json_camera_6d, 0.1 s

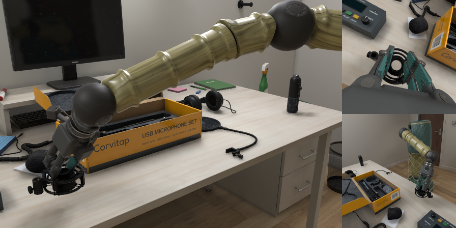R -267 117 850, -50 59 64, 65 -24 72, 34. Camera 496, 0 -95 -32
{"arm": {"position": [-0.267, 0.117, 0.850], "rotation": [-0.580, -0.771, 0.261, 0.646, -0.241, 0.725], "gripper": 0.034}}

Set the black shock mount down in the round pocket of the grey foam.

{"arm": {"position": [-0.260, 0.066, 0.843], "rotation": [-0.582, -0.770, 0.262, 0.647, -0.243, 0.723], "gripper": 0.000}}
